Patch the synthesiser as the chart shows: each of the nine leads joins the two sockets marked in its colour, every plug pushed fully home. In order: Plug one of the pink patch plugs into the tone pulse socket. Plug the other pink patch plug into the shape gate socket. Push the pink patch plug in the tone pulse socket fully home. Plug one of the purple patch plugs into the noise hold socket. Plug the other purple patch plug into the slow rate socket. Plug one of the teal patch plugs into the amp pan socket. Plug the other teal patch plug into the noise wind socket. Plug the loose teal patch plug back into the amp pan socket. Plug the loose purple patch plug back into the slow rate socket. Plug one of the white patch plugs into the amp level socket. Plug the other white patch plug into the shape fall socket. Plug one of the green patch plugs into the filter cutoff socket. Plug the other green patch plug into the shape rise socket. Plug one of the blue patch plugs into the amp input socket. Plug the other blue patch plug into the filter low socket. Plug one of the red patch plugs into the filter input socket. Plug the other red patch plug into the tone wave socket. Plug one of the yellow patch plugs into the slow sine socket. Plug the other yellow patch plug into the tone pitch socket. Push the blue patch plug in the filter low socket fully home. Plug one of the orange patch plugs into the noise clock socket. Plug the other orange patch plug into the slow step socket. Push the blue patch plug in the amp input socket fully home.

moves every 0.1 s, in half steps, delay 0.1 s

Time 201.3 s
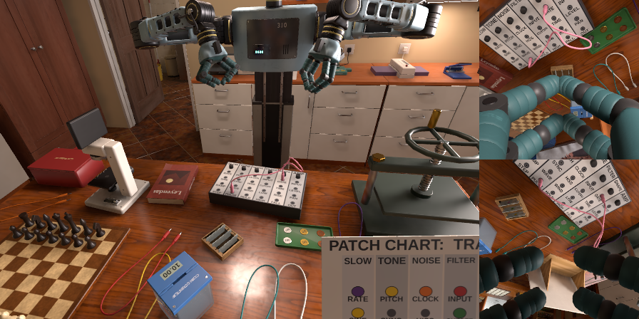C534 R485564448524590463583500555019t519482609i519518609m481518609r481482609e412533514 L551564437465590473561500421000t518506629i519494630m481497628r481510629e641530477

L501500503t500501500r500502500
hold
L481512500499496502500t500501500i500499500m500499500
L449536494495492504500t500506501i500494501m500493501r500504501
L417558489493488507500t500512501i500488501m500487502r500508502
L399570484490486508500t500512501i500487501m500486502r500508502
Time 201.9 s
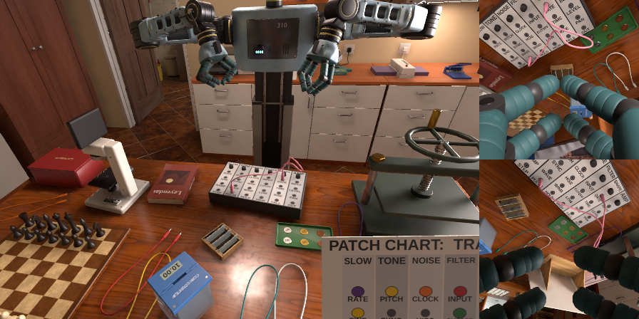C534 R485564448524590463583500555019t519482609i519518609m481518609r481482609e412533514 L549566437465589472562500422002t518509630i519491630m481494629r481512629e640530475

L392574485489484510500
L391574486489484510500t500503500i500496500
L392574487488484511500m500498500r500501500e405532448
L394574489488484511500t500499500e399534454
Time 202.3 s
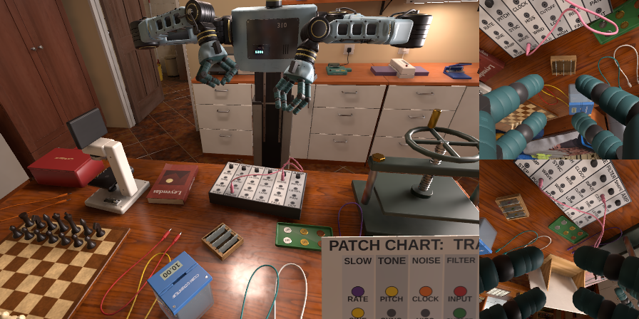C534 R485565448524590463583500555019t519482609i519518609m481518609r481482609e412533514 L531579433464587465569499427025t518521631i519479631m481481631r481519631e627534465

L394574489488484511500i500501500e401542462
L392574487488484511500e392544469
L392576487488484511500m500501500
L392576487488484511500t500499500i500501500r500499500
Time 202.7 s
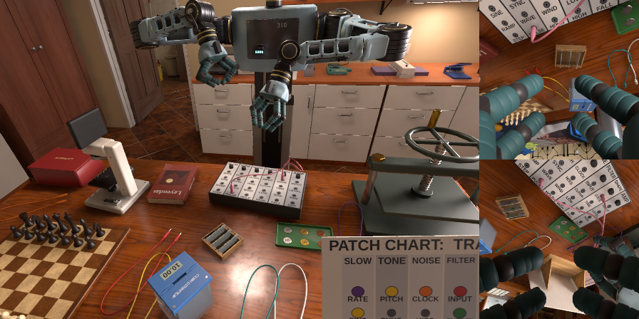C534 R485564448524590463583500555019t519482609i519518609m481518609r481482609e412533514 L513591430463582457575499434024t518520631i519480631m481480631r481520631e610541457

L402576487489486510500
L419578487490488508500
L440584486
L463588487495496504500e449546513
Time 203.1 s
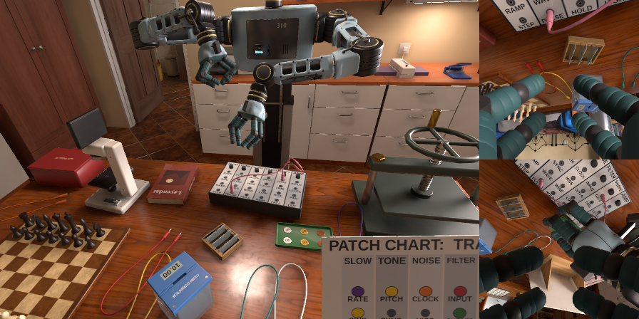C534 R484564448524590463583500555019t519482609i519518609m481518609r481482609e412533514 L496604427464578449581499441022t518519631i519481631m481481631r481519631e592550456

L481594488e467544515
L491594488e472542515
L493588489499500502500
L495572490
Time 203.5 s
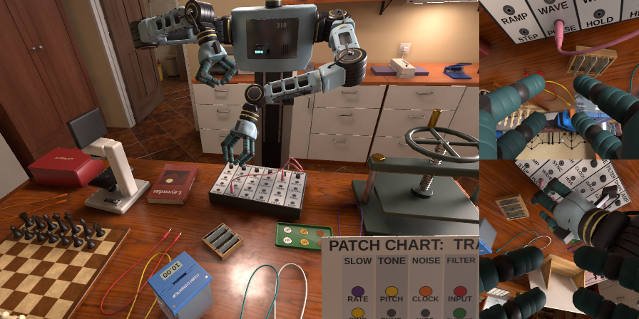C534 R484564448524590463583500555019t519482609i519518609m481518609r481482609e412533514 L491620425463577447582499442022t518519631i519481631m481481631r481519631e585557458

L497550493
hold
hold
L503502502
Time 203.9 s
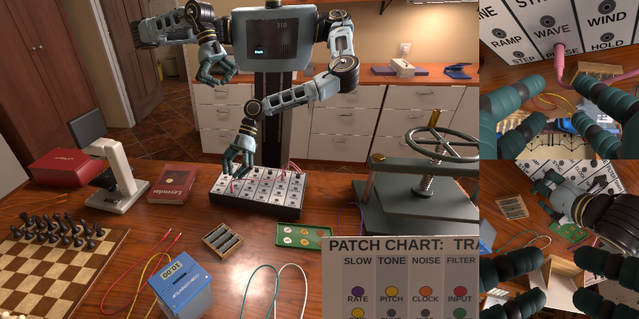C534 R484564448524590463583500555019t519482609i519518609m481518609r481482609e412533514 L490630423463577447582500443022t518519631i519481631m481481631r481519631e582562461

hold
hold
hold
hold
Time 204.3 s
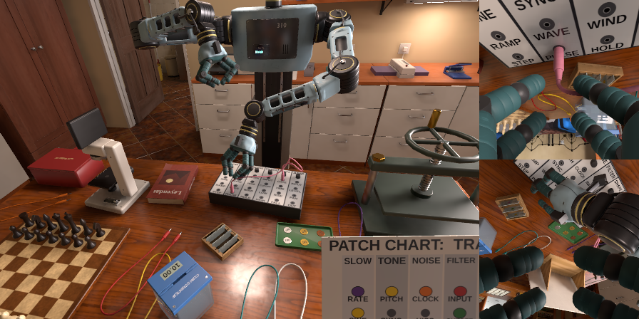C534 R484564448524590463583500555019t519482609i519518609m481518609r481482609e412533514 L490630423463576447582500442022t518519631i519481631m481481631r481519631e582562461

hold
hold
hold
L498512492
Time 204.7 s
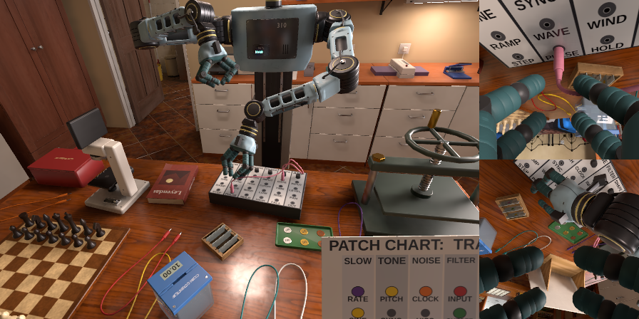C534 R484564448524590463583500555019t519482609i519518609m481518609r481482609e412533514 L490630423463576447582500443022t518519631i519481631m481481631r481519631e582562461

L494524482
L486530473502498501500
L483526471
L487516480
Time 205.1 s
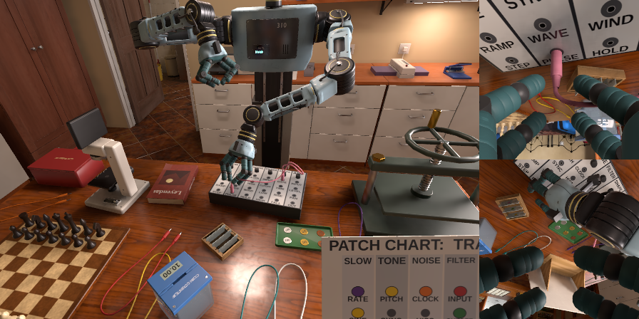C534 R484564448524590463583500555019t519482609i519518609m481518609r481482609e412533514 L488634420463577447582500443022t518519631i519481631m481481631r481519631e580564462

hold
hold
hold
hold
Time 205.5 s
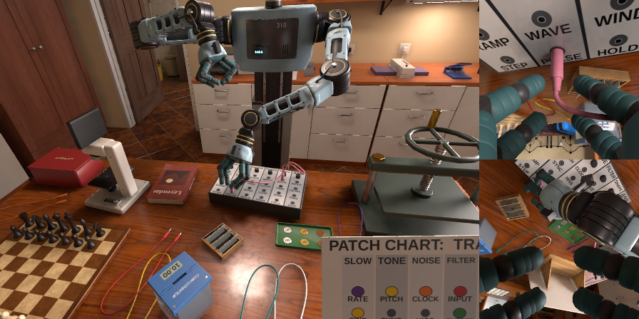C534 R484564448524590463583500555019t519482609i519518609m481518609r481482609e412533514 L487636418463577447582500443022t518519631i519481631m481481631r481519631e577565463

hold
L502498501
hold
Lt500495500i500505500m500505500r500495500
L502498501498502499500
L502500501t500495500i500505500m500505500r500495500
Lt500495500i500505500m500505500r500495500
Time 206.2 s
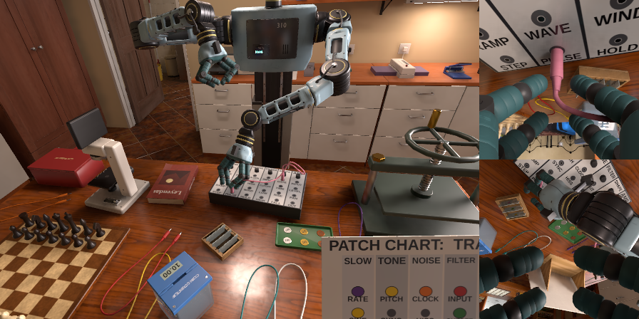C534 R484564448524590463583500555019t519482609i519518609m481518609r481482609e412533514 L487636418463577447582500443015t518515631i519484631m481484631r481516631e577565463

Lt500495500i500505500m500505500r500495500
Lt500495500i500505500m500505500r500495500
Lt500495500i500499500m500505500r500495500
Lt500497500m500505500r500495500
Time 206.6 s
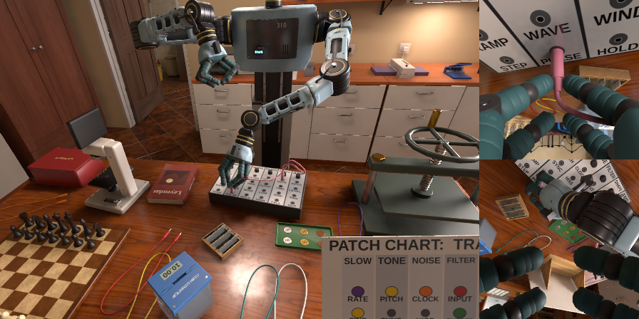C534 R484564448524590463583500555019t519482609i519518609m481518609r481482609e412533514 L487636418463577447582500443005t518510631i519488631m481489631r481510631e576565463

Lt500500499m500505500r500495500
L500498500t500501500m500505500r500495500
Lm500506500r500494500
L500500500t500497499i500505498m500506497r500494497
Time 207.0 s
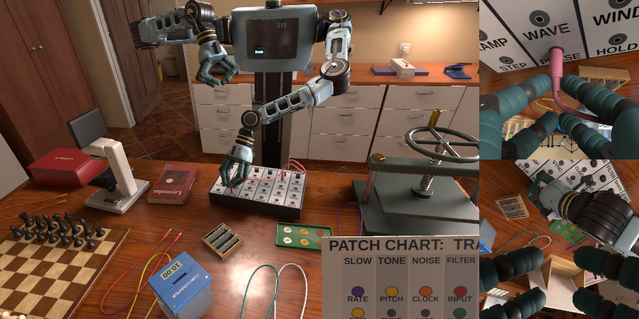C534 R484564448524590463583500555019t519482609i519518609m481518609r481482609e412533514 L487636418463577447582500443006t518509631i519486631m481493632r481507632e576565463

L502502501t500485493i500523489m500524486r500477486
Lt500475485i500536477m500537472r500463472
L503504502t500475484i500537474m500538469r500462469
L503506502t500474482i500539470m500540464r500460465
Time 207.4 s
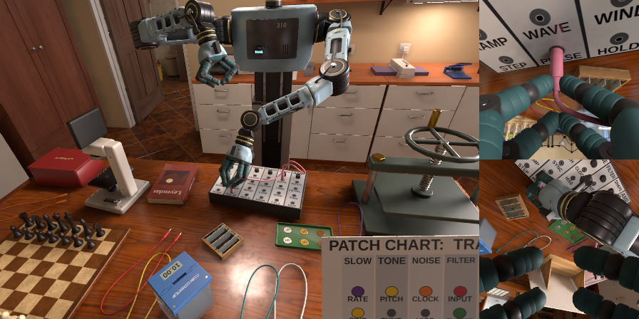C534 R484564448524590463583500555019t519482609i519518609m481518609r481482609e412533514 L486636417463577447582500443001t518506630i519489630m481495632r481505631e576565463

L503510502t500474482i500540469m500541463r500459464
L503512502
L503514502
L504514500
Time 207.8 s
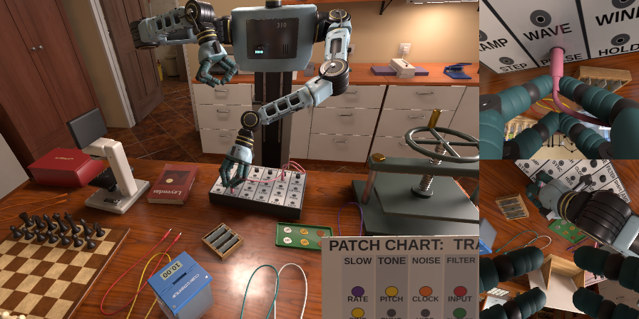C534 R484564449524590463583500555019t519482609i519518609m481518609r481482609e412533514 L486636418463576447582500442000t518505629i519490630m481495631r481504631e576565463

L504512500500500500500
hold
hold
L505510503t501479486i500534474m500538467r500462467
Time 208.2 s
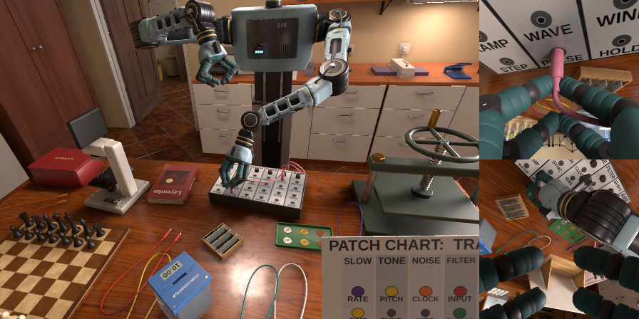C534 R484564449524590463583500555019t519482609i519518609m481518609r481482609e412533514 L486636417463576447582500442000t517502628i519493629m481495631r481504631e576566463

L508506505t501495496i500517489m500521485r500480485
L508504505t501518503i500489501m500490498r500510498
L508500505t501527504i500475503m500473500r500527500
L508490505t501530503i500473503r500526501e503490495
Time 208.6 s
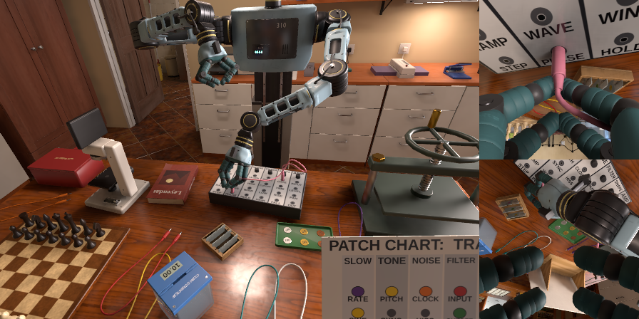C534 R484565448524590463583500555019t519482609i519518609m481518609r481482609e412533514 L486637417463576447582500442000t517506628i519493628m481494630r481506630e576566463

L508474505t501519501i500478502e506482490
L508450510t501506500i500491500
L509428512i500498500
L513412520
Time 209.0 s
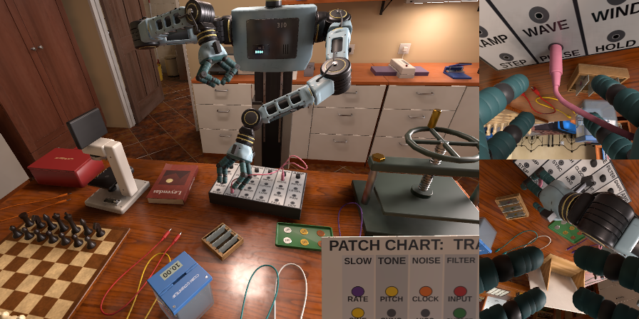C534 R485564448524590463583500555019t519482609i519518609m481518609r481482609e412533514 L487634418463576447582500442051t519534631i519467631m481470631r481531631e577563462

L521404527t500499500e538454477
L534406544
L550410559
L568414561502504497500
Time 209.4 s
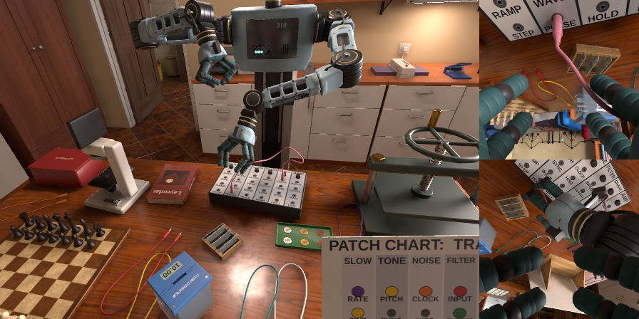C534 R484564448524590463583500555019t519482609i519518609m481518609r481482609e412533514 L490619422463576447582500442049t519532631i519467631m481468631r481532631e584557458

L583414552505508496500
L597414534507512493500e599440496
L604414522511514490500
L606412514511516490500
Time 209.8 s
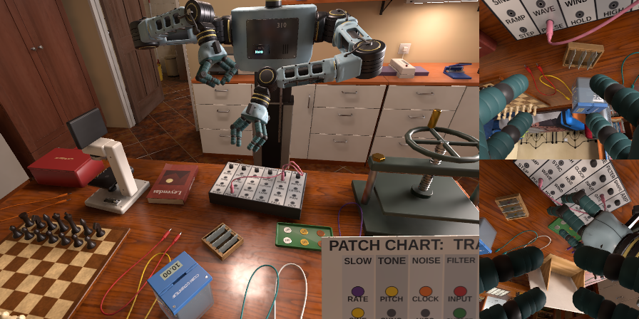C534 R484564448524590463583500555019t519482609i519518609m481518609r481482609e412533514 L502604431462578450580500439048t519532631i519467631m481468631r481532631e599549456

L608412513511516490500
L608412513511516490500
Re501498498 L608412515512516489500e600444543
L608412515512518489500
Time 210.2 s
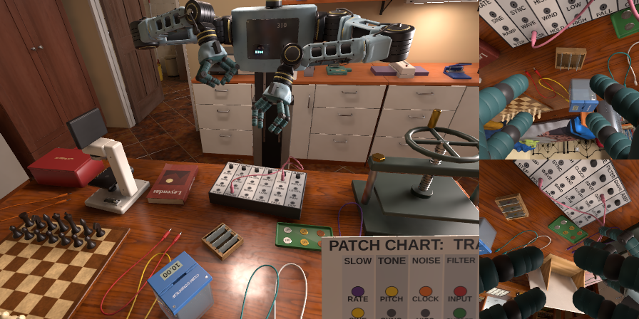C534 R485564448524590463583500555019t519482609i519518609m481518609r481482609e412533514 L520590433462582458574499433048t519532631i519467631m481468631r481532631e617539460

L606410514512518489500
L608412513511516490500
L605414513511516490500
L589426513508514491500
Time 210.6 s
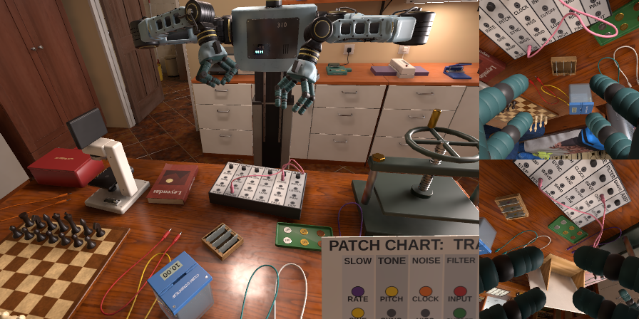C534 R485564448524590463583500555019t519482609i519518609m481518609r481482609e412532514 L538575436464587466567499426048t519532631i519467631m481468631r481532631e633532469

L569442510507512493500
L542464505
L521482504
hold
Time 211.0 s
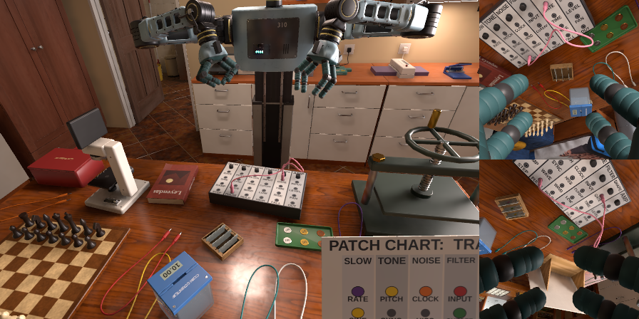C534 R485564448524590463583500555019t519482609i519518609m481518609r481482609e412532514 L551565437465589472561500421048t519532631i519467631m481468631r481532631e641529477

hold
hold
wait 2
L499500502
hold
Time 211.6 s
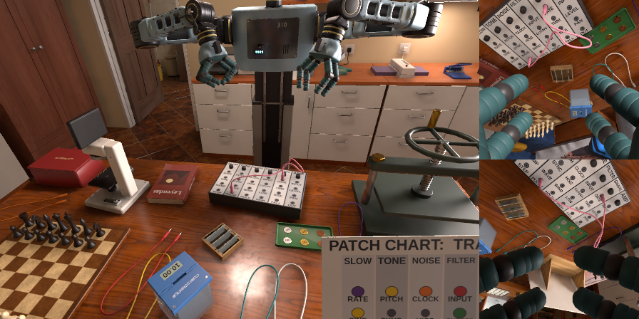C534 R485564448524590463583500555019t519482609i519518609m481518609r481482609e412532514 L552564437465590473561500421048t519532631i519467631m481468631r481532631e642529478

hold
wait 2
Rt500495507i500506507m500505507r500495507
Rt500481518i500520518m500520518r500480518
Rt500465521i500537521m500537521r500463521
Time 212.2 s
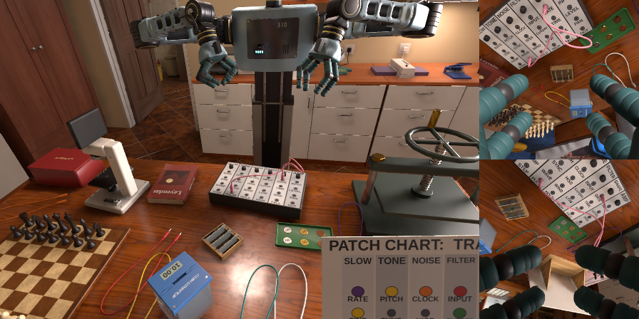C534 R485564448524590463583500555025t519479613i519521613m481521613r481479613e412532514 L552564437465590473561500421048t519532631i519467631m481468631r481532631e642529477

Rt500461514i500538515m500538515r500462515
Ri500531506m500531506r500469506
Rt500486500
Rr500493499
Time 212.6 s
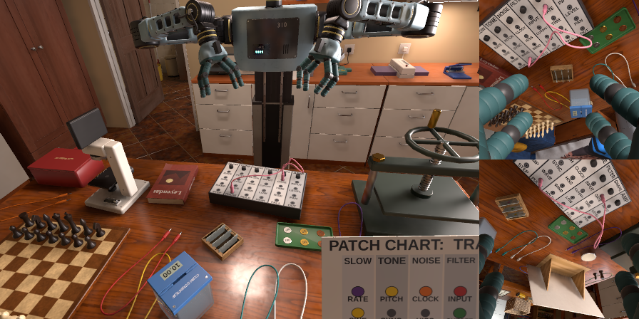C534 R485564448524590463583500555108t519438632i519562632m481562632r481438632e412532514 L552564437465590473561500421048t519532631i519467631m481468631r481532631e642529477

Rr500498499
hold
Lt500505501i500495501m500495501r500505501
Lt500516502i500484502m500484502r500516502
Lt500527501i500474501m500473501r500527501
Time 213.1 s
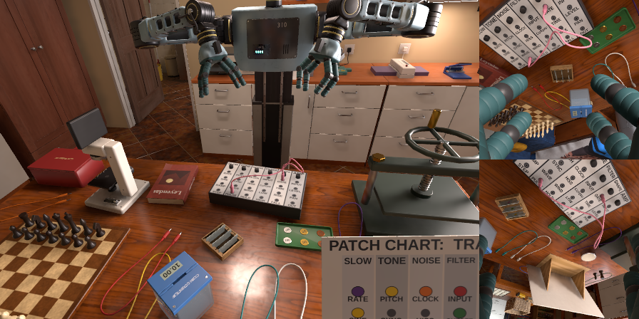C534 R485564448524590463583500555112t519434631i519566631m481566631r481434631e412532514 L552564437465590473561500421054t519535632i519465632m481466632r481534632e642529477

Lt500526499i500472499m500471499r500529499
Lt500518498i500480498
Lm500489498
hold
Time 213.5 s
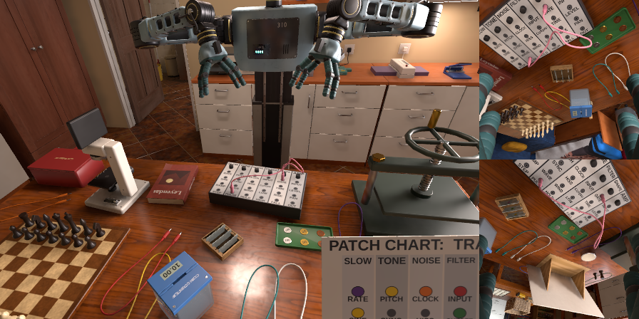C534 R485564448524590463583500555112t519434631i519566631m481566631r481434631e412532514 L552564437465590473561500421111t519564632i519437632m481437632r481563632e642529477

hold
Rt500506500i500494500m500494500r500506500 Lt500494500i500505500m500505500r500495500
Rt500512500i500488500m500488500r500512500 Lt500488500i500511500m500511500r500489500
Rr500512500 Li500511500m500511500r500489500
Rt500510499i500490499m500490499r500511499 Lt500490499i500510499m500510499r500490499
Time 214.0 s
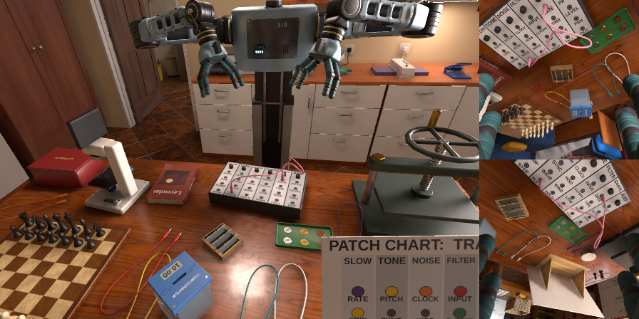C534 R485564448524590463583500555099t519443632i519558632m481559632r481442631e412532514 L552564437465590473561500421099t519557632i519442632m481442632r481558632e642529477

Rt500510499i500490499m500490499r500511499 Lt500490499i500510499m500510499r500490499
Rt500511500i500489500m500489500r500512500 Lt500489497i500511498m500510499r500489498
Rt500512500i500488500m500488500r500513500 Lt500488489i500512491m500511492r500488491
Rt500512500i500488500m500488500r500513500 Lt500483482i500515485m500513486r500485485
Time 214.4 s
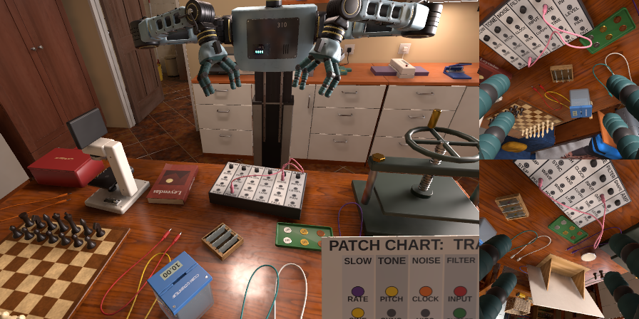C534 R485564448524590463583500555075t519456631i519546631m481547631r481455631e412532514 L552564437465590473561500421073t519544629i519454630m481454631r481546630e642529477

Rt500510500i500488500m500489500r500511500 Lt500486484i500515483m500516483r500484483
Rt500505500i500495500m500495500r500505500 Lt500490489i500512487m500513486r500488487
Rt500503500i500495500m500495500r500503500 Lt500491494i500509491m500510490r500491491
Rt500503500i500495500m500495500r500505500 Lt500491497i500509495m500509494r500492495
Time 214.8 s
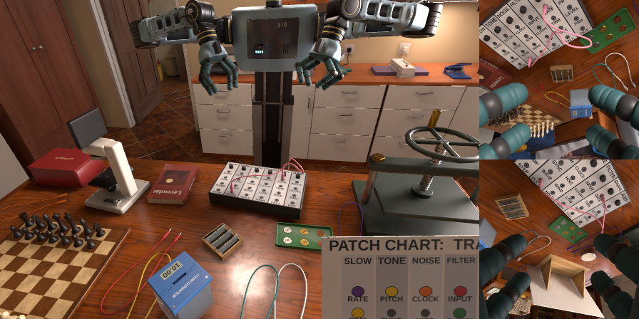C534 R485564448524590463583500555053t519466631i519536631m481536631r481466631e412532514 L552564437465590473561500421039t519527611i519472613m481471614r481528613e642529477

Rt500511498i500483497m500483497r500517497 Lt500497499i500509497m500508497r500491497
Rt500504499i500494499m500494499r500506499 Lt500499499i500502499m500502499r500498499
Rt500497500i500502500m500502500r500496500 Lt500493497i500505496m500506496r500494496
Rt500494501i500507501 Lt500497500i500503499m500504499r500497499
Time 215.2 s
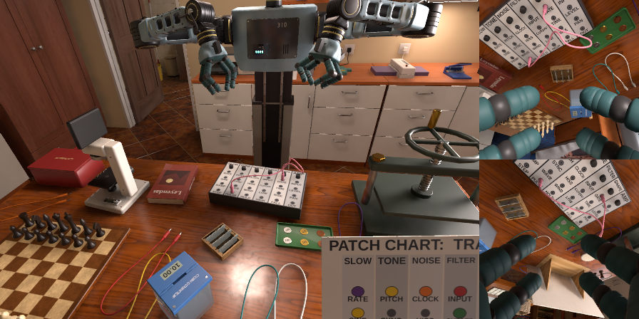C534 R485564448524590463583500555036t519473630i519525630m481526630r481476630e412532514 L552564437465590473561500421026t519521609i519479610m481478610r481521610e642529477

Rr500494501 Lt500496497i500509495m500509495r500491495
Lt500501501i500501501m500501501r500499501
hold
hold
Lt500501501
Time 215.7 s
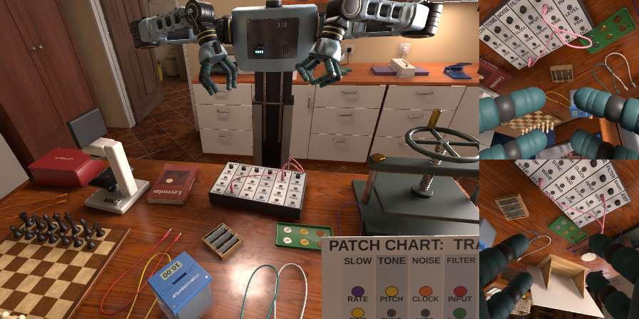C534 R485564448524590463583500555047t519468631i519532631m481532631r481468631e412532514 L552564437465590473561500421019t519518609i519482608m481482609r481517608e642529477

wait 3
B502496500
B507485499
R499500502 B512471498
B516463497
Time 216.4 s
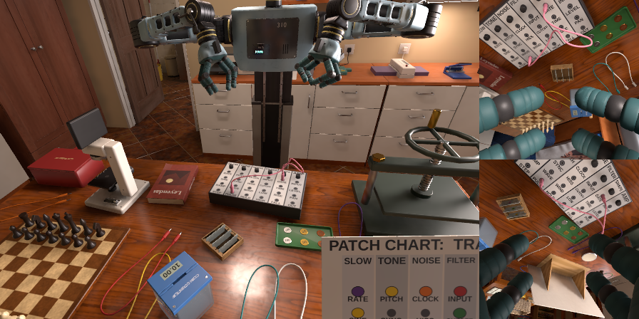C534 R484564448524590463583501555047t519468631i519532631m481532631r481468631e410532513 L551564437465589473561500421020t519518609i519482609m481482609r481518609e639529476

B516464497
B511474498
L511498505500500500500
hold
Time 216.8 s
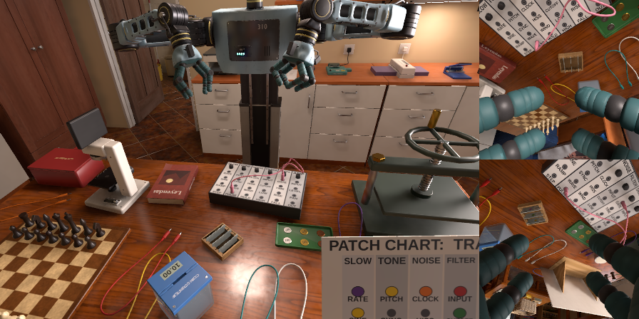C534 R464565444525590464584499554047t519468631i519532631m481532631r481468631e395532510 L530565432466590473560499420020t519518609i519482609m481482609r481518609e624529472

hold
hold
hold
hold
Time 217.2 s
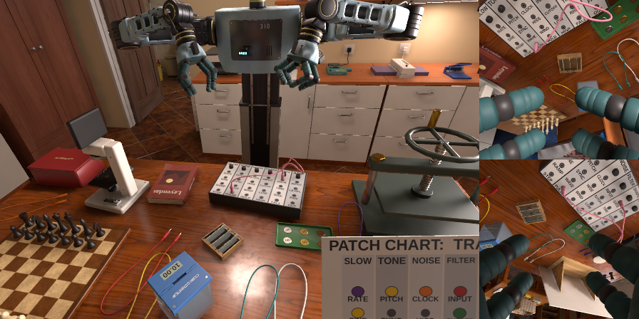C534 R469564445523590463584501555047t519468631i519532631m481532631r481468631e395532510 L535564433465590473561500420020t519518609i519482609m481482609r481518609e624529472

hold
hold
hold
hold
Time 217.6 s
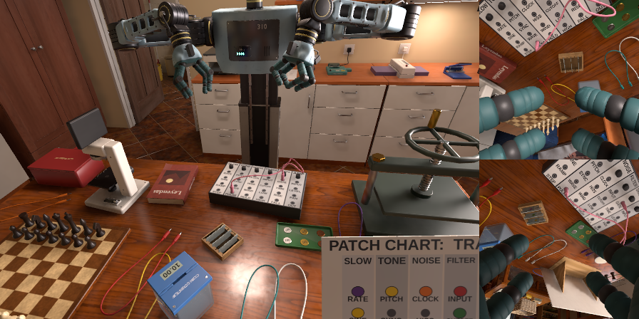C534 R466565444524590463584500555047t519468631i519532631m481532631r481468631e394532510 L532564433466590473560500420020t519518609i519482609m481482609r481518609e623529472

hold
hold
hold
L526524485508486495500
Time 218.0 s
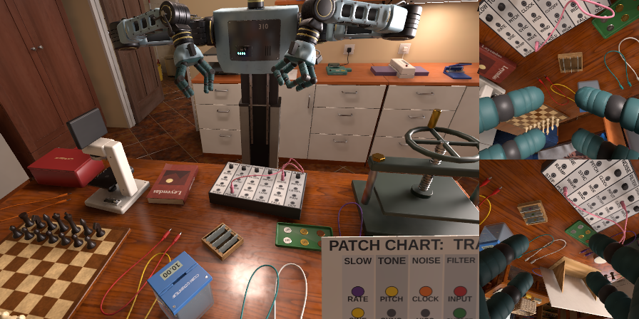C534 R467564444524590463584500555047t519468631i519532631m481532631r481468631e394532510 L533564433465590473560500420020t519518609i519482609m481482609r481518609e623529472

L551550468515474491500
L570572452521462485500
L575580448524460484500
L576580446525458483500
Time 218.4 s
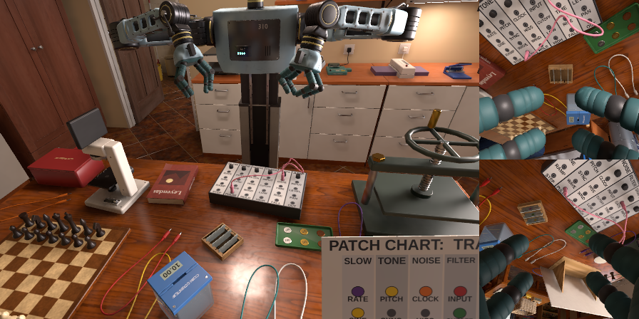C534 R467564445524590463584500555047t519468631i519532631m481532631r481468631e394532510 L539571428472593476569502428020t519518609i519482609m481482609r481518609e624531472

L575580448525458483500
L575580448523458481500
L576580446522458483500
L578580447522458483500
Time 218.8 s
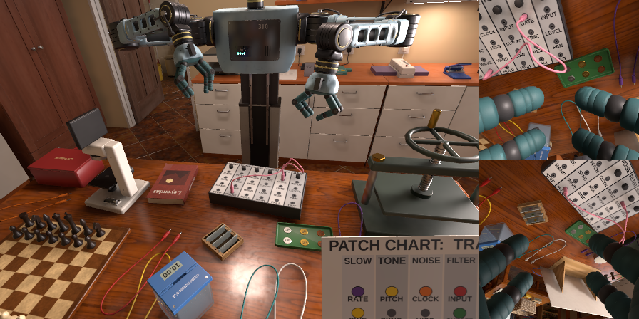C534 R467564444524590463584500555047t519468631i519532631m481532631r481468631e394532510 L552585419486598486585505447020t519518609i519482609m481482609r481518609e623534471

L575582448522460483500
L561588458518466486500
L545598469512474489500e471524475
L527608484e475528480
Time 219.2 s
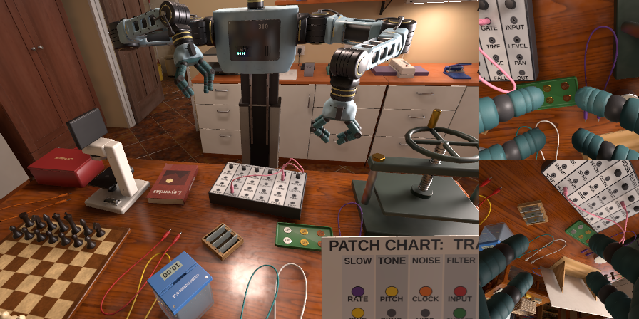C534 R467564444524590463584500555047t519468631i519532631m481532631r481468631e394532510 L565599410497600497595502468020t519518609i519482609m481482609r481518609e619538468

L514616492500494496500
L504620500
L501620503
L498604503
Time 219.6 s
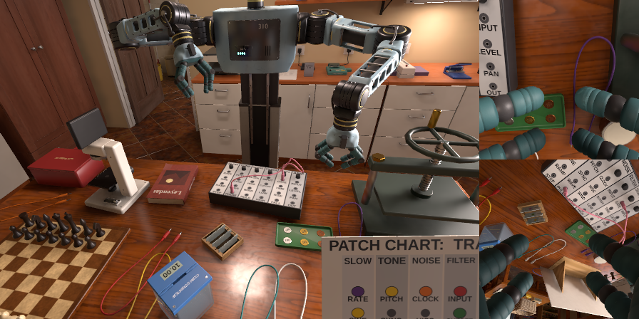C534 R467564445524590463584500555047t519468631i519532631m481532631r481468631e394532510 L569618408500600501597500474020t519518609i519482609m481482609r481518609e616543465

L498580503
L499548502
hold
L499506502
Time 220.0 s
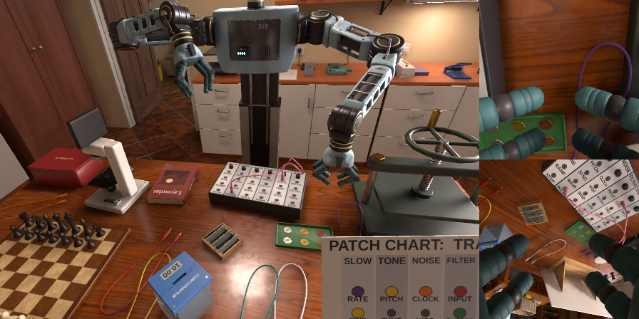C534 R467564444524590463584500555047t519468631i519532631m481532631r481468631e394532510 L568633408500600500597500474020t519518609i519482609m481482609r481518609e613549464

hold
hold
L513532487
L526566469
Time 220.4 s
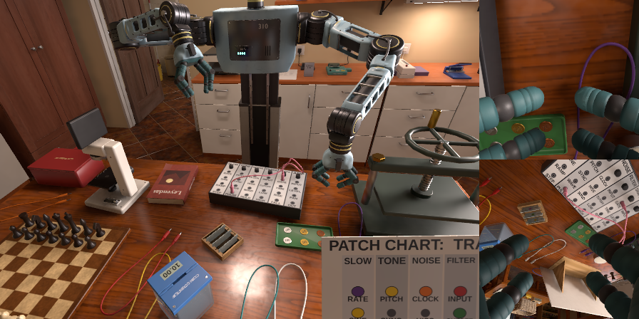C534 R467564445524590463584500555047t519468631i519532631m481532631r481468631e394532510 L568634408500600500597500474020t519518609i519482609m481482609r481518609e612549464

L534592460
L533596462500498500500
L523590474
L512580489
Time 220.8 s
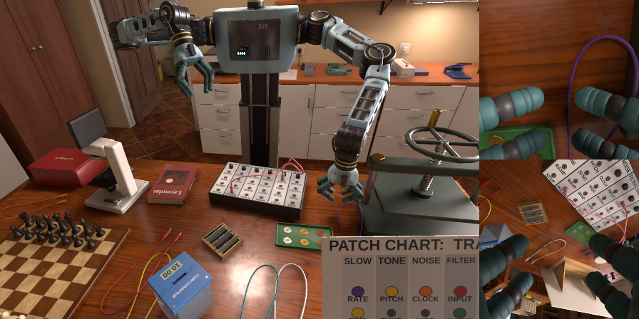C534 R467564444524590463584500555047t519468631i519532631m481532631r481468631e394532510 L573647402500600501597500474020t519518609i519482609m481482609r481518609e606556462

L504568498
L501558503
L499544502
L499530502
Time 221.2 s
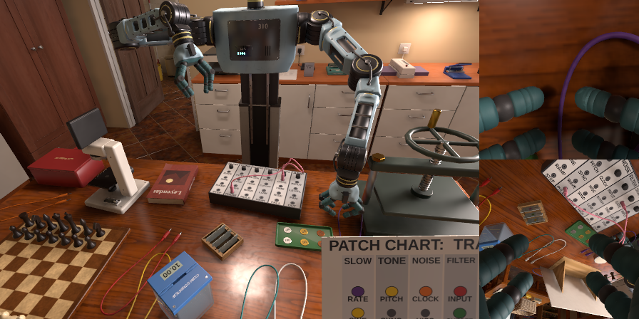C534 R467564445524590463584500555047t519468631i519532631m481532631r481468631e394532510 L575659400500600501597500475020t519518609i519482609m481482609r481518609e598563461

L499516502
hold
hold
hold
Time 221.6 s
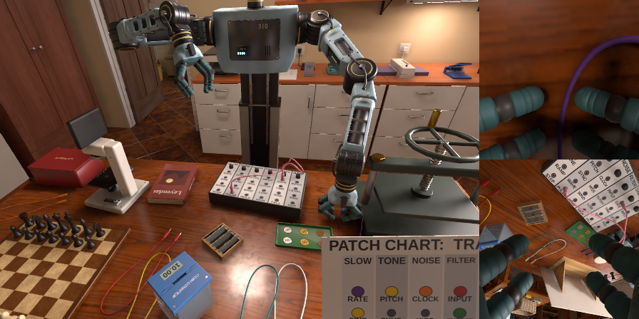C534 R466564445524590463584500555047t519468631i519532631m481532631r481468631e394532510 L574663400500600500597500475020t519518609i519482609m481482609r481518609e595566461

Lr500501501
L501502503i500500501
Lt500496501i500504501m500504501r500496501
hold
Lt500495500i500505500m500505500r500495500
Lt500495500i500505500m500505500r500495500
